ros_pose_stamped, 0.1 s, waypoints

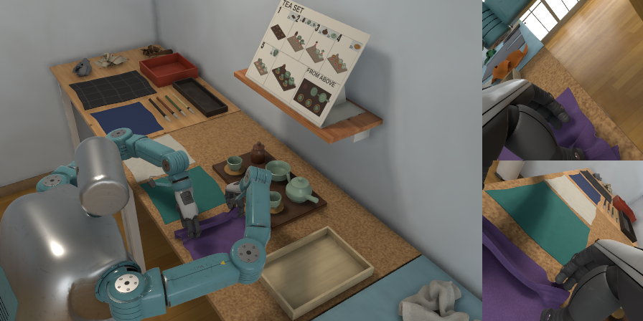R 646 -27 52, 0 -1 -100, 12 99 -1, 39, tips 15 20 124, 21 73 125, 4 74 125. L 469 -8 50, 0 2 -100, 12 99 2, 39, tips 15 -20 124, 21 -74 125, 4 -74 125. Base. Camera -63 -944 1098, 50 63 -59, 79 -62 1
right_pose: {position: {x: 0.6462, y: -0.0274, z: 0.0519}, orientation: {x: -0.059, y: -0.998, z: 0.005, w: 0.001}}
right_gripper: {position: 0.0388}
right_thumb: {thumb_x: 0.0152, thumb_y: 0.0201, thumb_z: 0.1242}
right_index: {index_x: 0.0208, index_y: 0.0734, index_z: 0.1253}
right_middle: {middle_x: 0.0038, middle_y: 0.0744, middle_z: 0.1249}
left_pose: {position: {x: 0.4690, y: -0.0084, z: 0.0503}, orientation: {x: -0.062, y: -0.998, z: -0.008, w: 0.001}}
left_gripper: {position: 0.0388}
left_thumb: {thumb_x: 0.0152, thumb_y: -0.0200, thumb_z: 0.1244}
left_index: {index_x: 0.0210, index_y: -0.0735, index_z: 0.1253}
left_middle: {middle_x: 0.0042, middle_y: -0.0741, middle_z: 0.1251}
base: {forward: 0.0000, left: 0.0000, turn_left: 0.000}

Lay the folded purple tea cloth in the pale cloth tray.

right_pose: {position: {x: 0.6470, y: -0.0451, z: 0.0481}, orientation: {x: -0.052, y: -0.999, z: 0.002, w: 0.005}}
right_gripper: {position: 0.0298}
right_thumb: {thumb_x: 0.0153, thumb_y: 0.0282, thumb_z: 0.1232}
right_index: {index_x: 0.0208, index_y: 0.0678, index_z: 0.1243}
right_middle: {middle_x: 0.0038, middle_y: 0.0724, middle_z: 0.1249}
left_pose: {position: {x: 0.4695, y: -0.0260, z: 0.0475}, orientation: {x: -0.055, y: -0.998, z: -0.007, w: 0.001}}
left_gripper: {position: 0.0344}
left_thumb: {thumb_x: 0.0152, thumb_y: -0.0220, thumb_z: 0.1244}
left_index: {index_x: 0.0210, index_y: -0.0715, index_z: 0.1253}
left_middle: {middle_x: 0.0042, middle_y: -0.0716, middle_z: 0.1251}
